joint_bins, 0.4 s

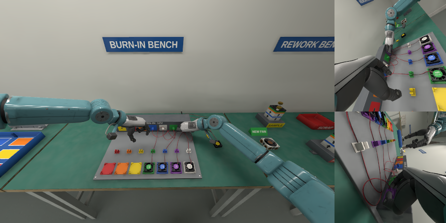R joints 58 26 -50 74 79 -45 -82, 648 -96 25, 59 12 -80, -4 99 12, 1, tips 18 34 106, 19 56 107, 7 45 63. L joints 115 43 -122 103 95 -28 3, 535 129 98, 2 -3 -100, -58 81 -4, 34, tips 15 -13 124, 15 -80 126, 6 -43 74. Torso joints 257. Base. Head 0 37. Camera 175 0 518, 80 0 -60, 0 -100 0

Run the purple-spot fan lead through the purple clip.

131 125 132 116 144 120 105 0 130 138 121 130 119 120 128 128 129 128 128 128 128 128 128 128 89 128 128 128 128 128 128 128 128 128 128 128 128 128 128 128
